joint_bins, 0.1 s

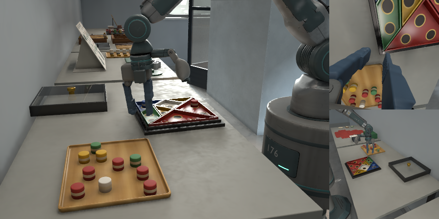R joints 20 33 99 1 52 -77, 540 -181 76, -8 4 -100, -83 56 9, 35. Torso joints 106. Base. Camera 854 653 394, -38 -86 -33, -91 41 0

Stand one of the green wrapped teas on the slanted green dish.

121 137 110 128 136 133 99 128 128 128 128
